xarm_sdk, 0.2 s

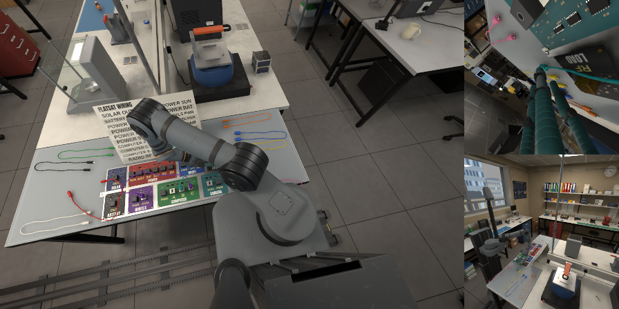R 393 112 919, 3 -84 -54, -2 54 -84, 33. Base. Camera 4 156 1708, 46 -8 -89, -17 -98 0
arm.set_servo_cartesian([392.9, 112.1, 918.8, -122.8, -0.1, -177.8])
arm.set_gripper_position(221)
base.move(0.0, 0.0, 0.0)

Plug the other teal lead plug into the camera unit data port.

arm.set_servo_cartesian([392.6, 113.1, 918.7, -123.0, -0.1, -177.8])
base.move(0.0, 0.2, 0.0)
